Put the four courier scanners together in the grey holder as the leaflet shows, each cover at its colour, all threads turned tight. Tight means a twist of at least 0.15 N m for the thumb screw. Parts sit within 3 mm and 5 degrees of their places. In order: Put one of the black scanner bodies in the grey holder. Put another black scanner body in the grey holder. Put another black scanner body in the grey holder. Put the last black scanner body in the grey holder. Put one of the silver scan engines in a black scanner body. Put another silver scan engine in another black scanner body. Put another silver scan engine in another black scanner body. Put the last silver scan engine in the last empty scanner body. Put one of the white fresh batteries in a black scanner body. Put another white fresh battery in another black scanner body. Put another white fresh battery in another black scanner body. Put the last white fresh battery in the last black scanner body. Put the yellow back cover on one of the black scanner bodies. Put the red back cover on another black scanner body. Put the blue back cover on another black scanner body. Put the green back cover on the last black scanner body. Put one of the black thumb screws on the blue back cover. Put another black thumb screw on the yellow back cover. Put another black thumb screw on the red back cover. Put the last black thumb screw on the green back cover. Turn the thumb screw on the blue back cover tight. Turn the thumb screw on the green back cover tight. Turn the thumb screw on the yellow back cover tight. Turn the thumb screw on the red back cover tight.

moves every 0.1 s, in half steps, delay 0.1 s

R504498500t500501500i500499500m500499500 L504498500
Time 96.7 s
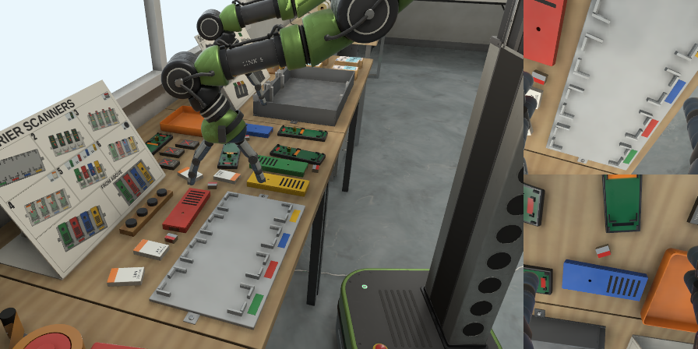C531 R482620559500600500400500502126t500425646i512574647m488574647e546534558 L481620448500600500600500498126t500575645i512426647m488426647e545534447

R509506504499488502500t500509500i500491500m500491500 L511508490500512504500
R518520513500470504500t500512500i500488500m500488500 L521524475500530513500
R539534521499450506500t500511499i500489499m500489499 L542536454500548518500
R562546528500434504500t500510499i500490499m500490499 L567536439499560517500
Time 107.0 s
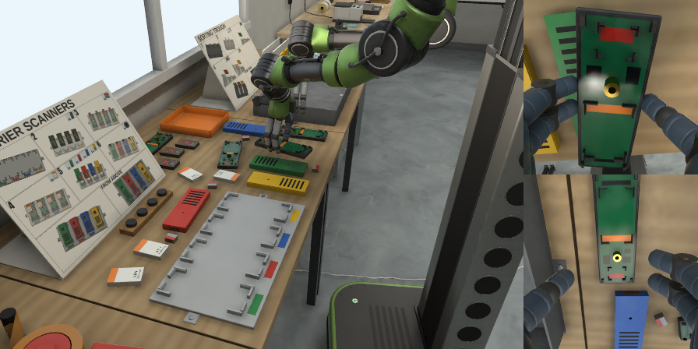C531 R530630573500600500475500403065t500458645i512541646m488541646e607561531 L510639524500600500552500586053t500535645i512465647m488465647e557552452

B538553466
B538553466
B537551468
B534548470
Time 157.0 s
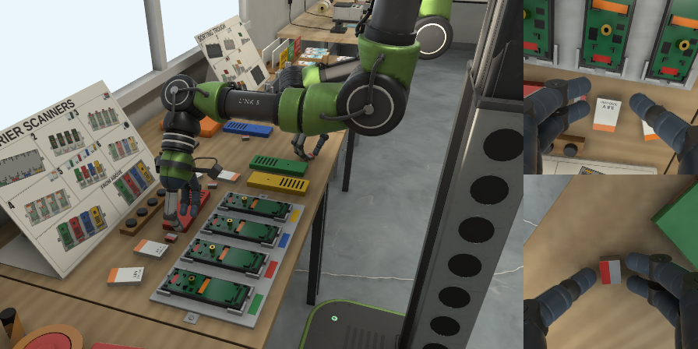C531 R536652534500600501414501449024t500479645i512521646m488521646e598560512 L460630424500600500476500403032t500524645i512475646m488475646e544561411

Rt500498501i500501501m500501501 Lt500501500i500500501m500501500
R500500500499500502500 Lt500497500i500502500m500501500
Rt500496501 Lt500499501i500502500m500502500
Lt500498500
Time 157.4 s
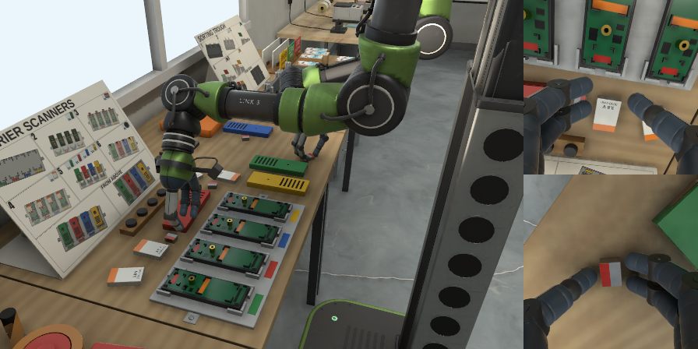C531 R536652534500600500414500449025t500479645i512521646m488521647e598560511 L461630424500600500476500403029t500523645i512477647m488476646e544561411

Rt500503500i500496500m500496500 Lt500500501i500502500
Rt500505500i500495500m500495500 Lt500497499i500503499m500501500
Ri500495500m500495500 Lt500501500i500501500
R503502499t500503499i500498499m500498499 Lt500501500
Rt500506498i500496498m500495498
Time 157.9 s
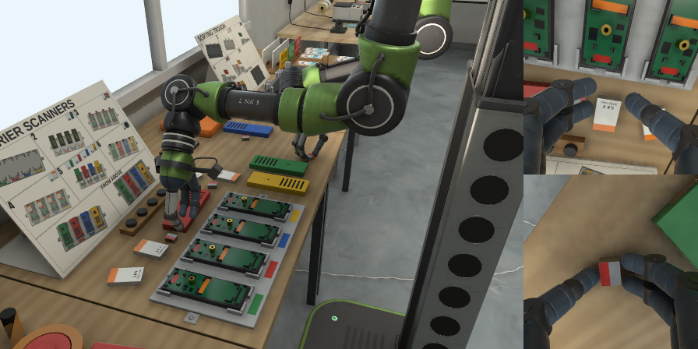C531 R536652534500600500414500450018t500482645i512517647m488517647e598560511 L460630424500600500476500403025t500521645i512479646m488478646e544561411

Ri500496499
Rm500496499
R501498498
R501494498
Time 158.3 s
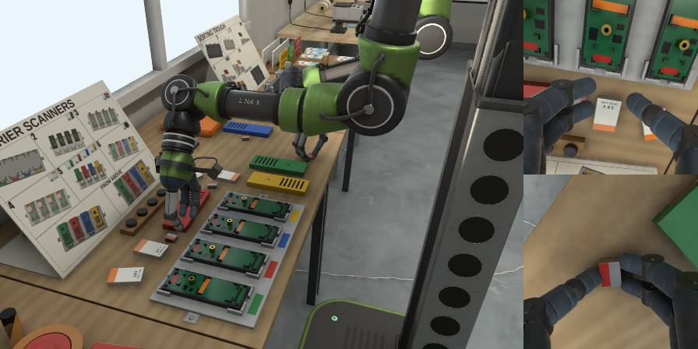C531 R536652534500600500414500449015t500484645i512515646m488515646e598560511 L460630424500600500476500403027t500522645i512479646m488478646e544561411

R503482499
R499470497500498500500i500496499
R486454482500482500500
R470444461500460500500
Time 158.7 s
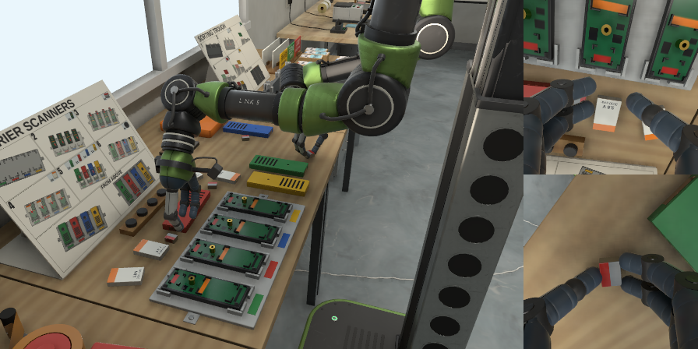C531 R535648533500600500415500447015t500484645i512515646m488515646e599560511 L460630424500600500476500403027t500522645i512479646m488478646e544561411

R448446437500434500500
R432460419500416500500
R421478409500404500500
R421492405500402500500
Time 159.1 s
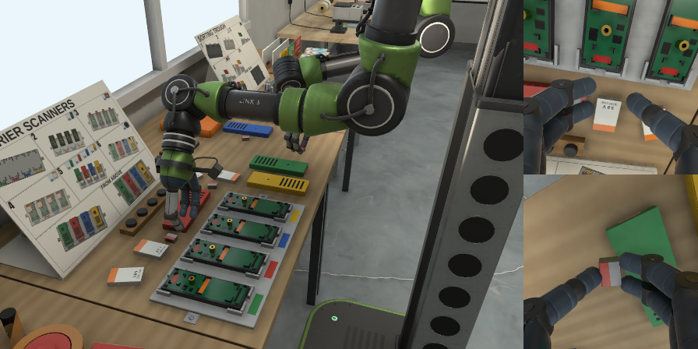C531 R523640520500600500450500414015t500484645i512515646m488515646e597560515 L460630424500600500476500403027t500522645i512479646m488478646e544561411

R421498405498402499500
R421498405498402499500
R422498407499400502500
R422498407499400502500
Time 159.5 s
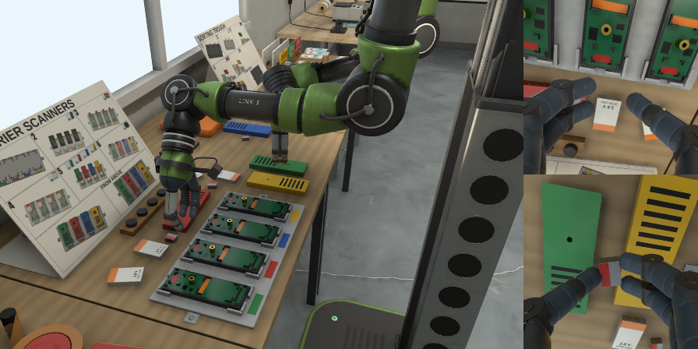C531 R508640502501600501510500401015t500484645i512515646m488515646e588561515 L460630424500600500476500403027t500522645i512479646m488478646e544561411

R421500405499400502500
R421500407497402501500
R421506407497402501500
R423512410497404501500
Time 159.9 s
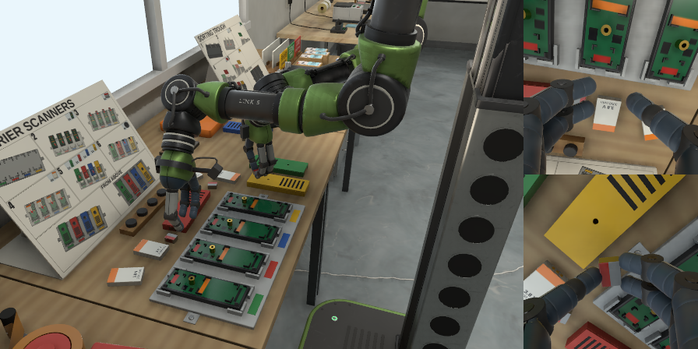C531 R496640487501600501561500421015t500484645i512515646m488515646e581561512 L460630424500600500476500403027t500522645i512479646m488478646e544561411

R431518421499414502500
R444520436499430502500
R463514458499452502500
R480506477497474501500
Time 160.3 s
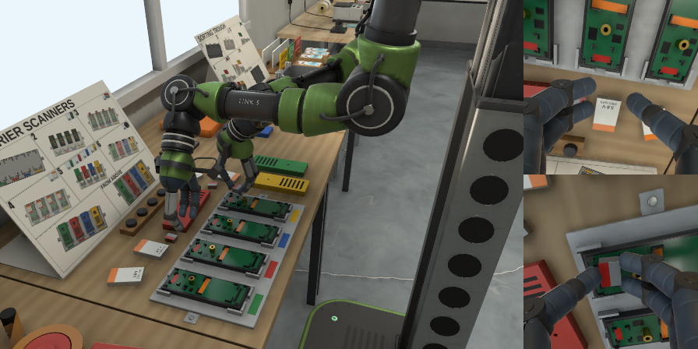C531 R483643473501600501592500461015t500484645i512515646m488515646e572560506 L460630424500600500476500403027t500522645i512479646m488478646e544561411

R494502490497488501500
hold
R502500501
hold
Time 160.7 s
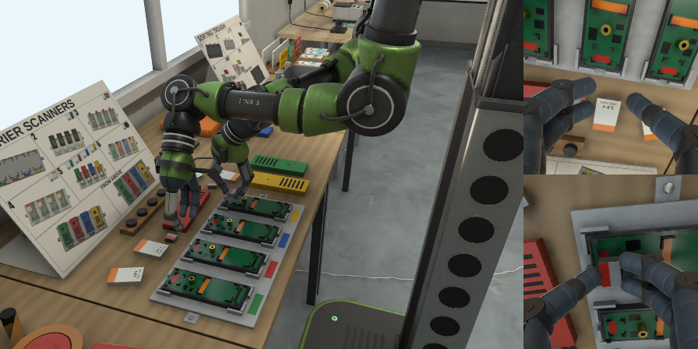C531 R481644471500600501595500469015t500484645i512515646m488515646e569559505 L460630424500600500476500403027t500522645i512479646m488478646e544561411

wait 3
R504498502
L502498501
hold
hold
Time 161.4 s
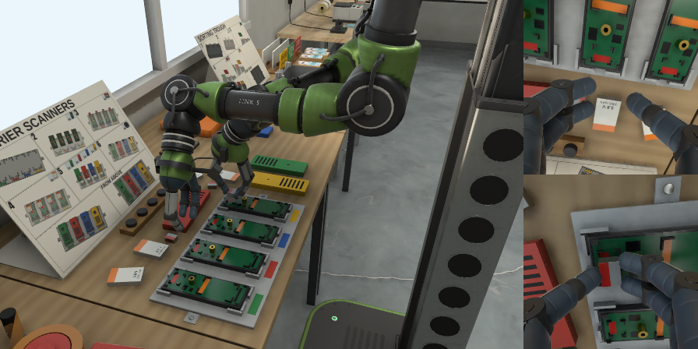C531 R482644471500600500595500469015t500484645i512515646m488515646e570559505 L460630424500600500476500403027t500522645i512479646m488478646e544561411

R500502500500502500500
R500506500499502497500
R500512500499502497500
R502514501
R502514501
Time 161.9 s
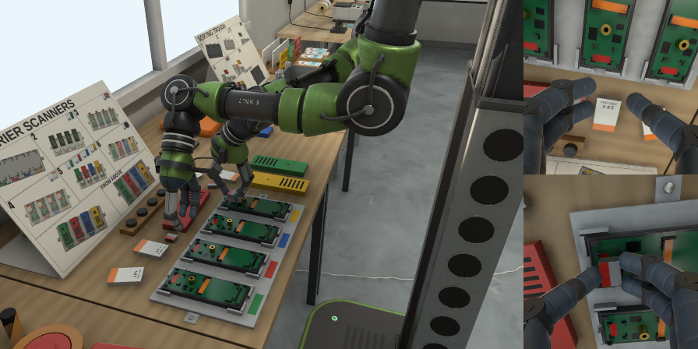C531 R481645471502600500595498468015t500484645i512515646m488515646e568559504 L460630424500600500476500403027t500522645i512479646m488478646e544561411

R502510501
R501506498
hold
R502502501t500503499i500496498
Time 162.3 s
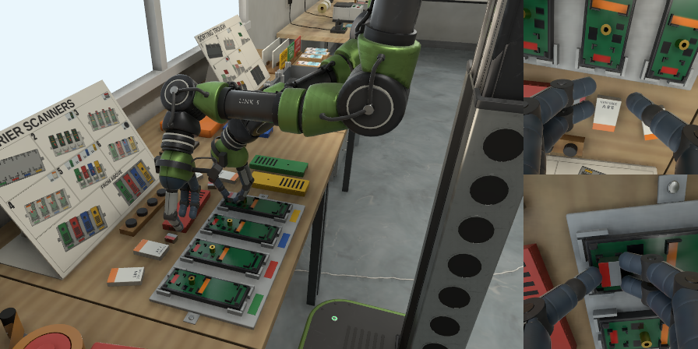C531 R481647471502600500595498468015t500484645i512515646m488515646e567559504 L460630424500600500476500403027t500522645i512479646m488478646e544561411

hold
hold
R502500501
hold
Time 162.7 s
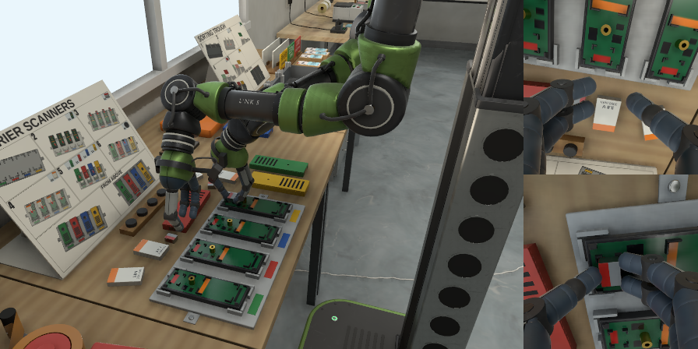C531 R481647471502600500595498468015t500484645i512515646m488515646e567559504 L460630424500600500476500403027t500522645i512479646m488478646e544561411

Rt500502499i500497499m500497499
Rt500501500i500499500m500499500
R502500501500502500500t500499500i500501500m500501500
Rt500498500i500502500m500503500
R502500501500500500500t500496500i500503500m500504500
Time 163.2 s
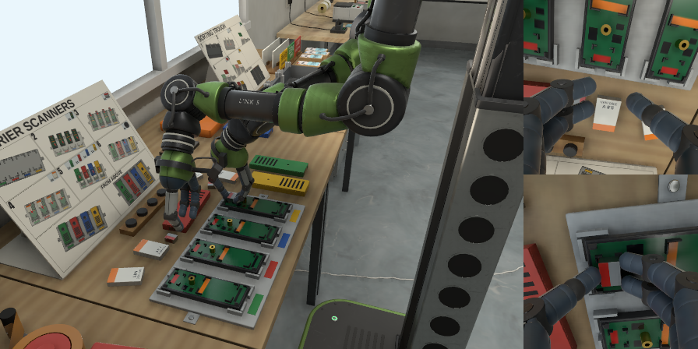C531 R481647471502600500594498467016t500483645i512516646m488516646e567559504 L460630424500600500476500403027t500522645i512479646m488478646e544561411

Rt500495500i500505500m500505500
Rt500493500i500507500m500505500
R503498499t500495501i500507501
R503494499i500507501 L503500504502496501500
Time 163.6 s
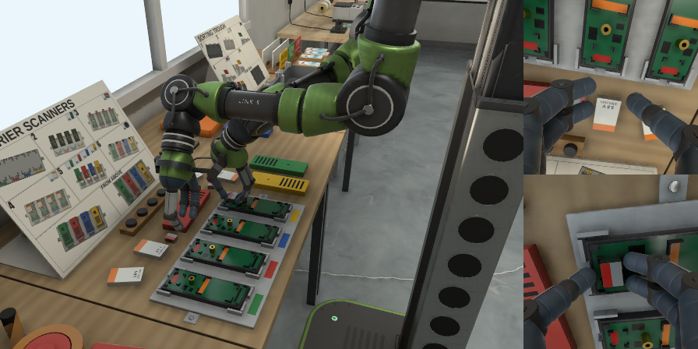C531 R481647471502600500595498468027t500477645i512520646m488521646e567559504 L460630424500600500476500403027t500522645i512479646m488478646e544561411

R503482499i500506501 L501504516505480504500
R503470504500502500500i500506501m500501500 L501512531506460510500
R503464526500508500500 L498516550510434511500
R506468558500518500500i500499500 L500520564515418511500
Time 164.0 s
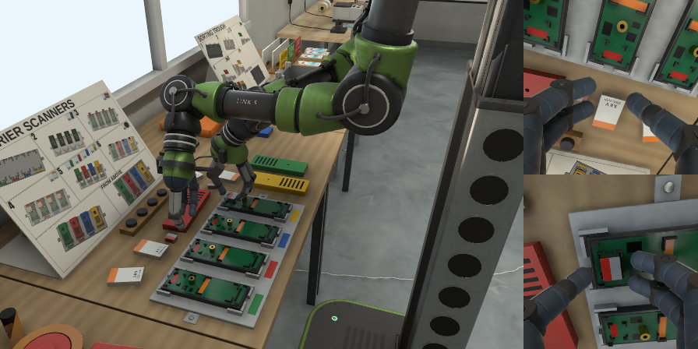C531 R481643472502600500594498466033t500475646i512527647m488523646e569559505 L460632429495600503498503400027t500522645i512479646m488479646e542561412

R507476596500530500500i500497500 L500520573516408508500
R506482622502538501500 L502520574518404504500
R509490639502544501500 L502518574519404502500
R510494642502546501500 L505516573518402500500
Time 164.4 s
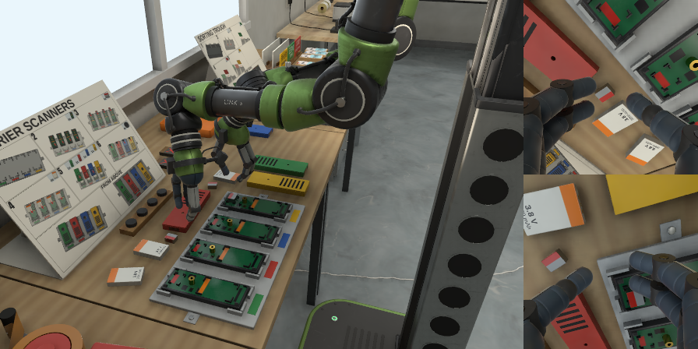C531 R482640489502600499586498450032t500475646i512524647m488523646e574560509 L460635441488599508548513413027t500522645i512479646m488479646e536560415

R510498642502546501500 L508514572518402495500
R509498639502544501500 L508510572517400493500
R508500641502544501500 L507508574515400487500
R508500641504546502500 L509504573513400486500
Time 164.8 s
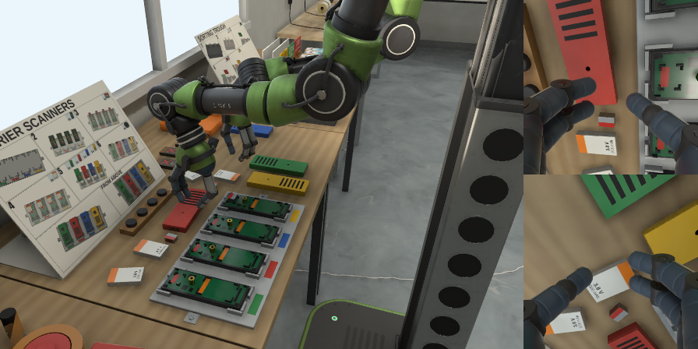C531 R484639515501600499569498427032t500475646i512524647m488523646e578561513 L461638454484598509589518459027t500522645i512479646m488479646e529558419

R510500642504546502500 L509502573512398484500
R508500641504546502500 L511502574510398485500
R508504641502544501500 L511504574510398485500
R507512639502544501500 L511508574509398486500
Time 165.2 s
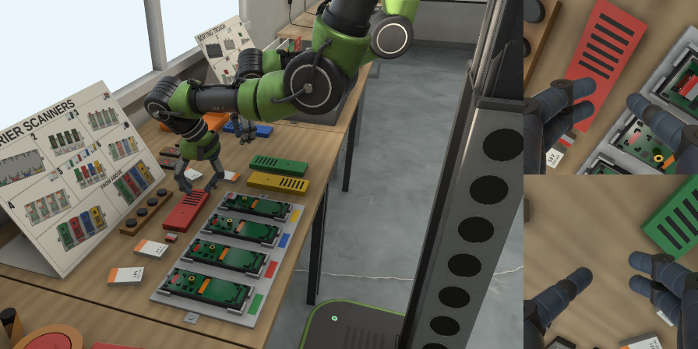C531 R485640544500600499542499409032t500475646i512524647m488523646e575560515 L463639470490599505595508529027t500522645i512479646m488479646e524557423

R508518623503538499500 L512510572506396487500
R507520601503532499500 L510510571506396487500
R504514566503522499500 L512510572505396489500
R502506537502514501500 L511510570504398491500
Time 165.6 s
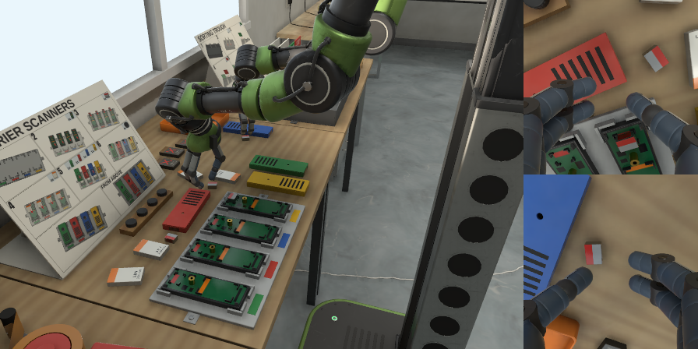C531 R486643562500600499523499403032t500475646i512524647m488523646e569559519 L464641481495600502565501576027t500522645i512479646m488479646e525557424

R502500514 L511510561503408493500
R502498505 L512508550503422495500
L510506536501442498500
L508504521498460499500
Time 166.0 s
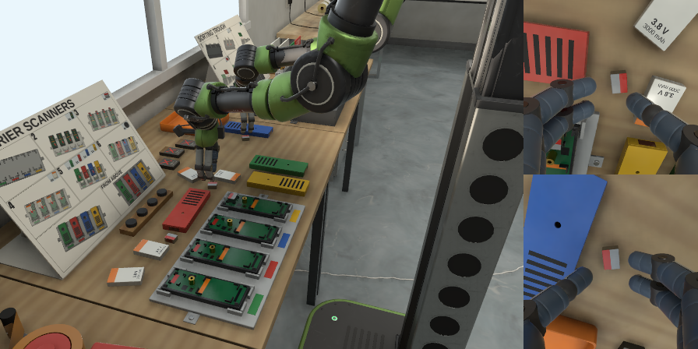C531 R487644566500600499519499402032t500475646i512524647m488523646e567559520 L467643492500600501515499599027t500522645i512479646m488479646e528557425

L505502509500478500500
hold
hold
L501498498
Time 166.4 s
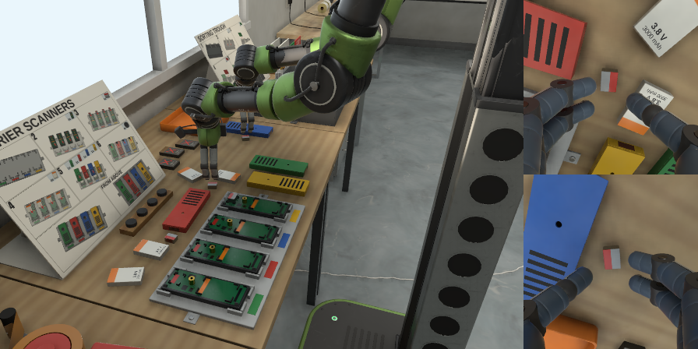C531 R486644566500600500519500402032t500475646i512524647m488523646e566559520 L467643494500600501502499600027t500522645i512479646m488479646e530558425

hold
hold
hold
R501498498
hold
R502498496
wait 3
L500514500498500499500
L498528499
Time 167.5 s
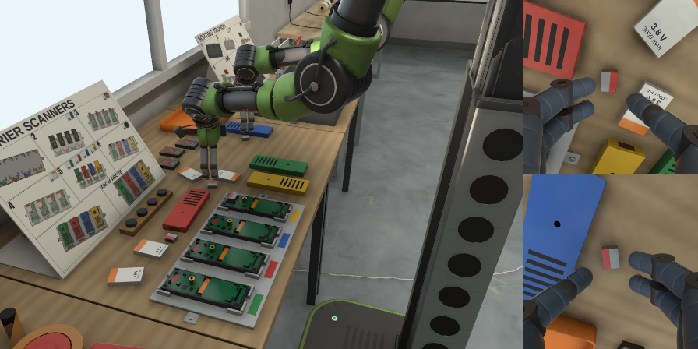C531 R486644565500600500519500402032t500475646i512524647m488523646e567559520 L467643494500600501502499600027t500522645i512479646m488479646e530558425

L500542500
L498544499499500502500
L501534498
L500518500
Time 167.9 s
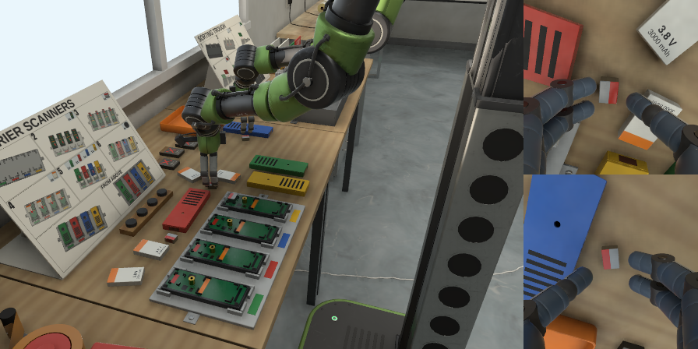C531 R486644565500600500519500402032t500475646i512524647m488523646e567559520 L467650494501600500502500600027t500522645i512479646m488479646e527557427

R501498498 L503506499
hold
hold
hold
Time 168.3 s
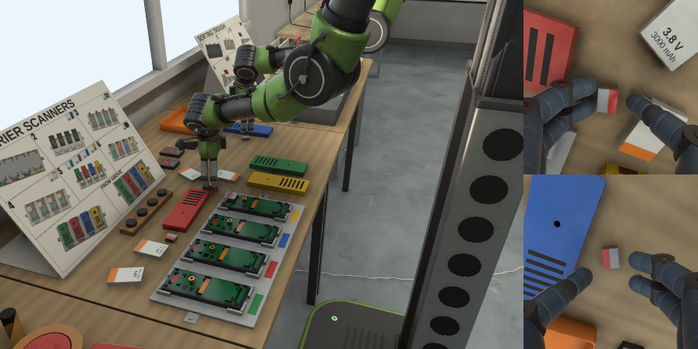C531 R486644565500600500519500402032t500475646i512524647m488523646e567559520 L467652494500600499502501600026t500522645i512479646m488479646e526556428

Lt500496500i500504500m500503500
Li500505500m500504500
Lt500495500i500505500
Lt500496500m500504500
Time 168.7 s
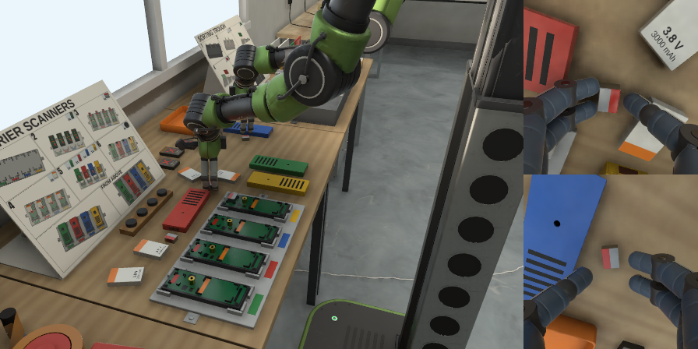C531 R486644565500600500519500402032t500475646i512524647m488523646e566559520 L467652494500600500502500600020t500519645i512482647m488481646e526556428

Lt500498499m500501500
Lt500495498i500504499m500503499
R503494499 Lm500503499
R503472499502504501500 L501496498
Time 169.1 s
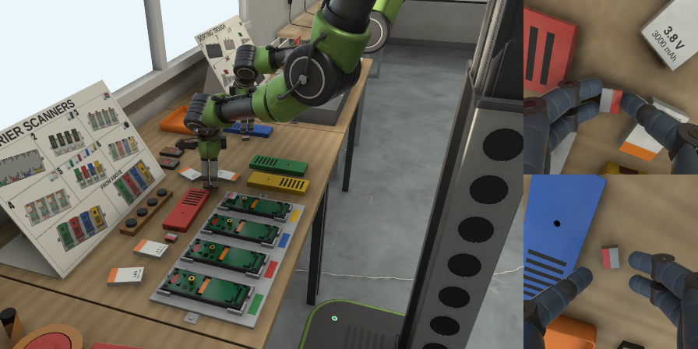C531 R486643565500600500519500402032t500475646i512524647m488523646e567559520 L467652494500600499502501600015t500516644i512485646m488483646e526556428

R503448499502508501500 L501492498m500503499
R501436498500512500500 L501482498
R501440498500514500500 L501468494500496500500
R501456498500516500500 L500452471500484500500
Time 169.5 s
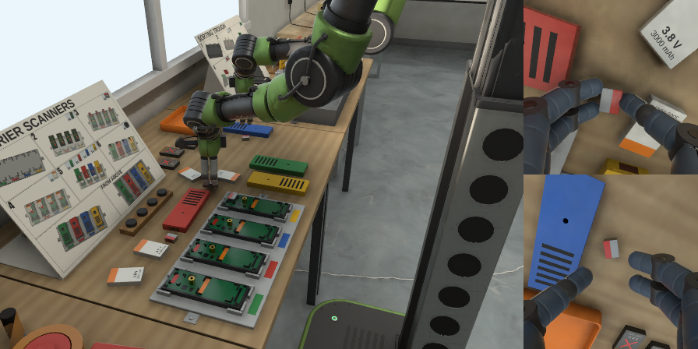C531 R486635565500600500514500401032t500475646i512524647m488523646e568559520 L467651494500600499502501600015t500516644i512485646m488483646e526556428

R501470498501514498500 L501440443500470500500
R501484498 L504446404500452500500
R501490498500504500500 L503458377500436500500
R503496499500502500500 L504478362500428500500
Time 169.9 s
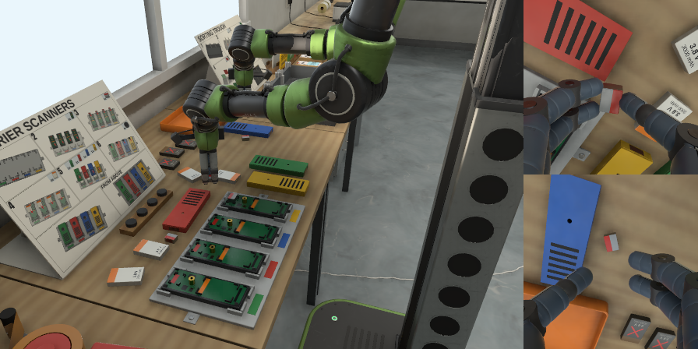C531 R486630565500600500507500400032t500475646i512524647m488523646e568559520 L467640479500600500475500597015t500516644i512485646m488483646e540560416

R503498499 L503490360500424500500
L501498359500424500500
L501502359499424502500
L502508357497424501500
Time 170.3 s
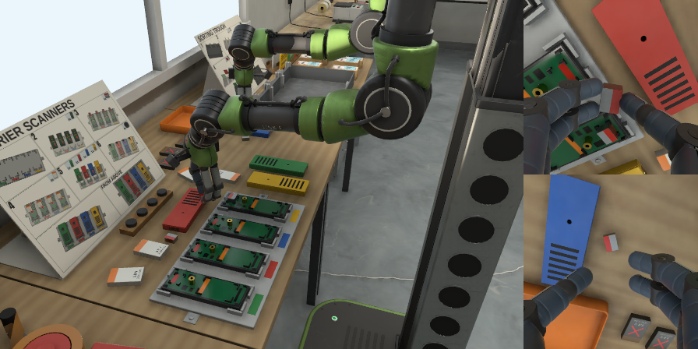C531 R486630565500600500506500400032t500475646i512524647m488523646e568559520 L467639457501600501438500578015t500516644i512485646m488483646e551561408

L503514360497426501500
L501520377497434501500
L502522399497446501500
L501518432497464501500
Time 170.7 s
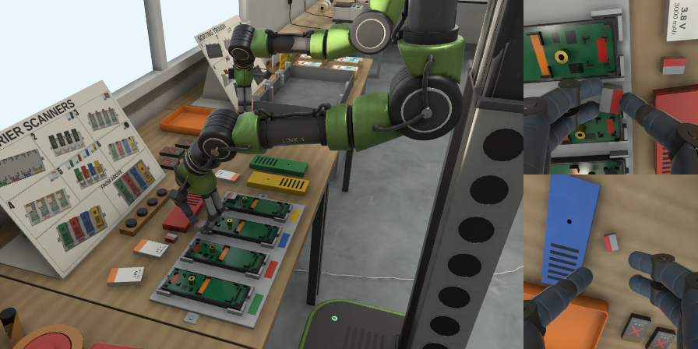C531 R486630565500600500506500400032t500475646i512524647m488523646e568559520 L467642433501600501410500544015t500516644i512485646m488483646e562560406

L502510459497480501500
hold
hold
hold
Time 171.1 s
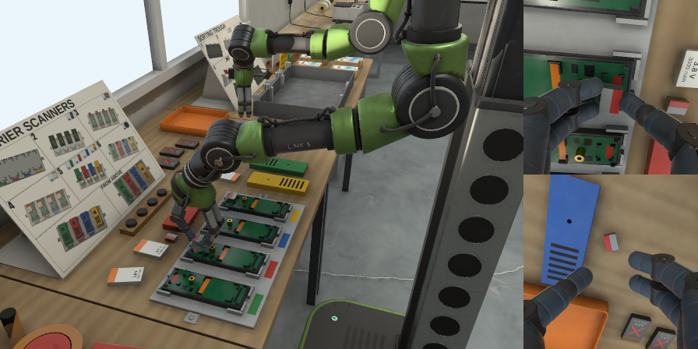C531 R486630565500600500506500400032t500475646i512524647m488523646e568559520 L467643426500600500405500533015t500516644i512485646m488483646e564560407

hold
L501500498498494499500
L501502498498490499500
L499504497499490497500
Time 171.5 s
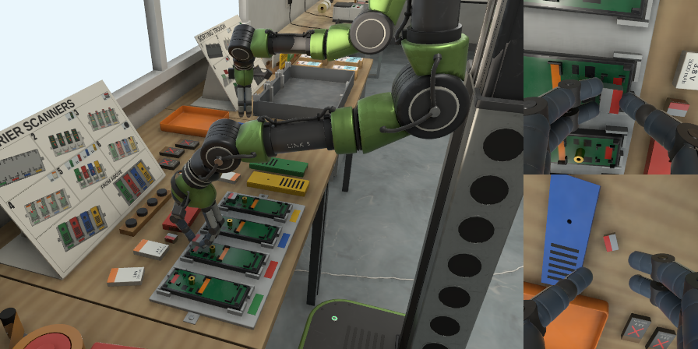C531 R486630565500600500506500400032t500475646i512524647m488523646e568559520 L467644426501600500405501531015t500516644i512485646m488483646e564560407

L501506498499492497500
L501510498
L503516499
L501516498
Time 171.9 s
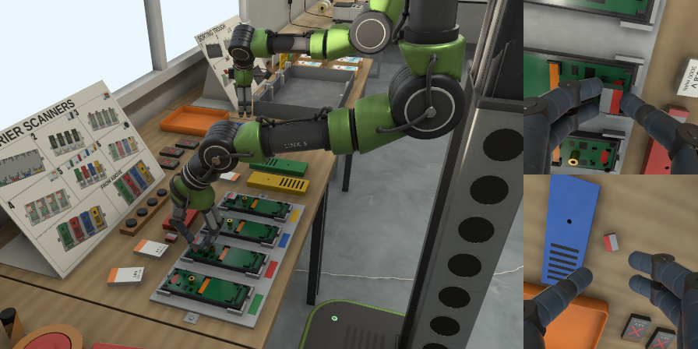C531 R486630565500600500506500400032t500475646i512524647m488523646e568559520 L466645426502600499404502527015t500516644i512485646m488483646e562560407

L501512498t500498499i500504498
L500508500
hold
hold
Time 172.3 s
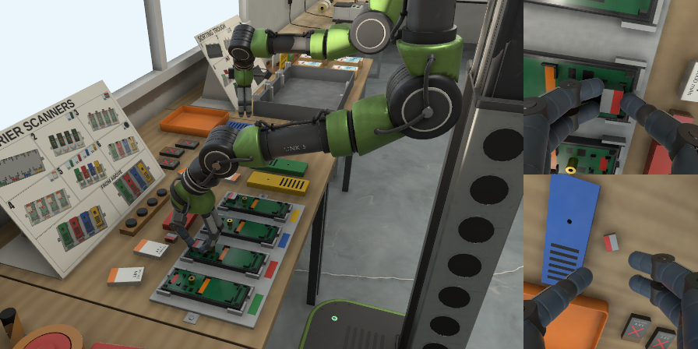C531 R486630565500600500506500400032t500475646i512524647m488523646e568559520 L466647426502600499404502526015t500517644i512485646m488484646e561560407

hold
R501510498500496500500t500502500i500499500 Lt500498500i500501500m500501500
R501524498500492500500t500505499i500496499m500497500 Lt500499500i500500501m500500501
R503544499500488500500t500501500i500499500m500499500 Lt500502500i500499500m500498500
R503556499500484500500t500504499i500496499m500497500 L503502499500498500500t500503500i500498500m500497500
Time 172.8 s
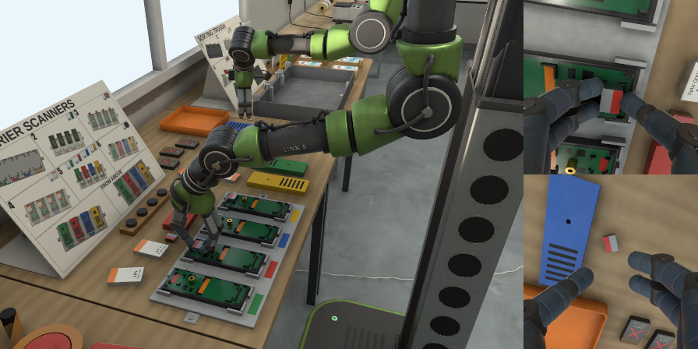C531 R486633565500600500509500400027t500478645i512522646m488522646e567559520 L466647426502600499404502526016t500517645i512484646m488483646e561560407

R503558499500484500500t500501500i500499500m500500501 Lt500505500i500496499m500496499
R500548500499486502500t500499500 L503500499500500500500t500505500
R500528500 L503498499t500505501i500496500m500498500
R502512501499496502500 L503494499i500496500
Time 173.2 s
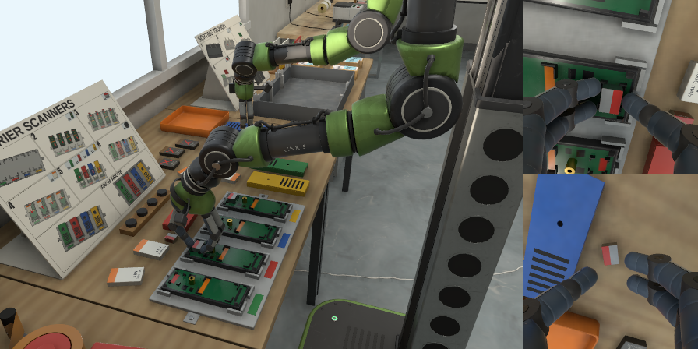C531 R486642565501600500517500402025t500479645i512521646m488522647e566559520 L466648426502600499403502526021t500520644i512483645m488480646e561560407

R503502499 L501482498t500501500
L498468499500502500500i500498500
L481450502500516500500t500501500i500498501m500499500
L458436504502532501500i500498501m500498501
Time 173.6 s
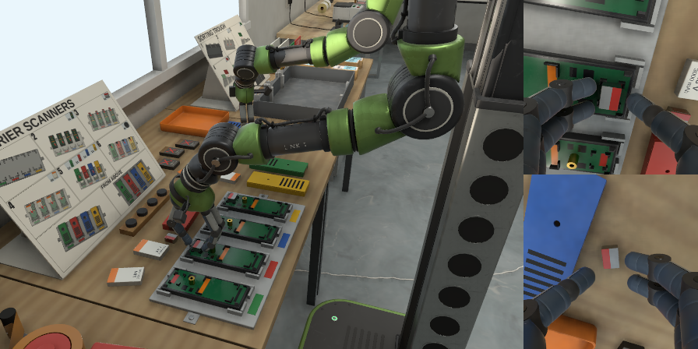C531 R486644565500600500519500402027t500477645i512521646m488522647e566559520 L466645426502600499404502527027t500523645i512479645m488479646e562560407

L427432505502554501500
L407438504502568501500t500501501
L408452503503570504500
L421468502503560504500
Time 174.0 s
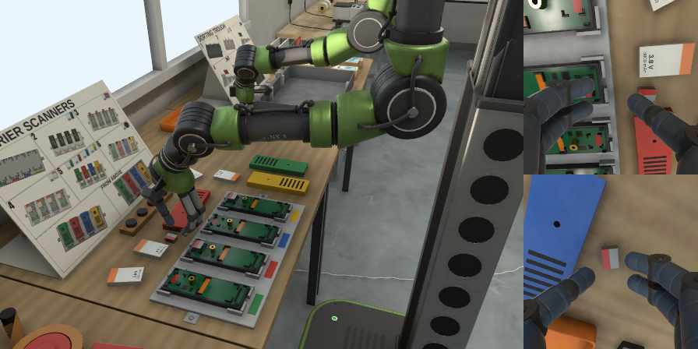C531 R486644565500600500519500402027t500477645i512521646m488522647e566559520 L455634427502600499415502553029t500524645i512477646m488477647e553561409

L449482500502540501500
L471490500502524501500
hold
hold
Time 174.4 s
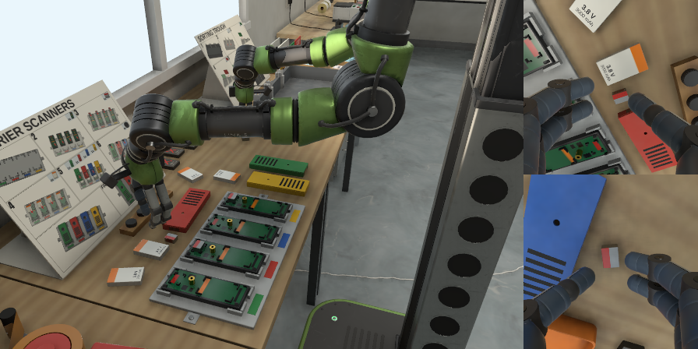C531 R486644565500600500519500402027t500477645i512521646m488522647e567559520 L443630427500600500435500576030t500524646i512477646m488477647e540561410

L502500501
hold
hold
R501514498
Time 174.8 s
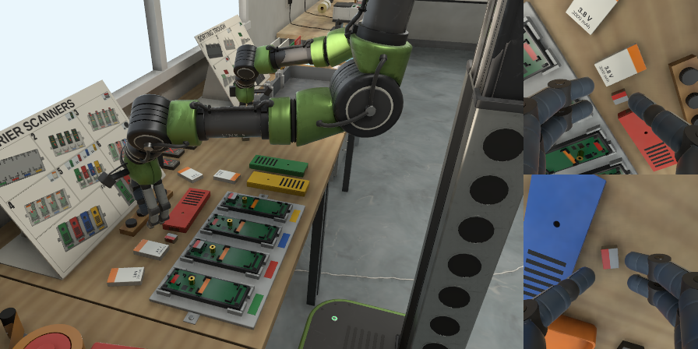C531 R486644565500600500519500402027t500477645i512521646m488522647e567559520 L443630427500600500435500576030t500524646i512477646m488477647e540561410

R502528496
R502540496
R504542497
R503532499
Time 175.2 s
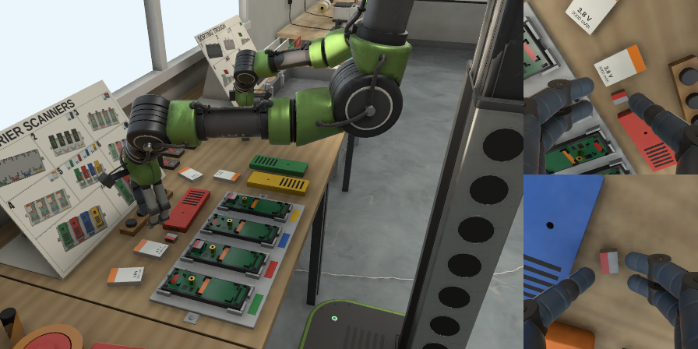C531 R486649565500600500519500402027t500477645i512521646m488522647e564558521 L443630427500600500435500576030t500524646i512477646m488477647e540561410

R503518499
R500506500502500501500
hold
Rm500499499
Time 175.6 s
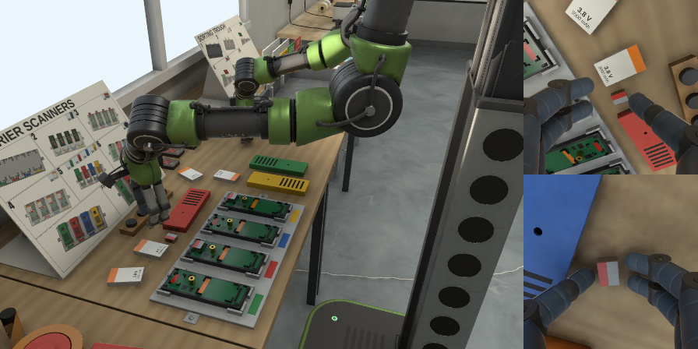C531 R486652565500600500519500402027t500477645i512521646m488522647e563558522 L443630427500600500435500576030t500524646i512477646m488477647e540561410

hold
hold
R503500499
Rt500502500i500499500m500499500
